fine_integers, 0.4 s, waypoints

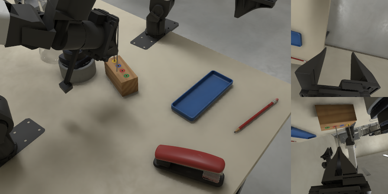R 140 7 124, 0 88 -47, -100 3 7, 1. L 304 390 128, 1 3 -100, 0 100 3, 75. Camera 556 -427 555, -43 58 -70, 81 59 0
13994,714,12420,-15096,16248,9831,146,30445,39014,12794,53,31355,474,7500

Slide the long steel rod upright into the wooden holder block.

14197,1114,12420,-15226,15922,9848,0,30444,39014,12794,54,31355,474,7500
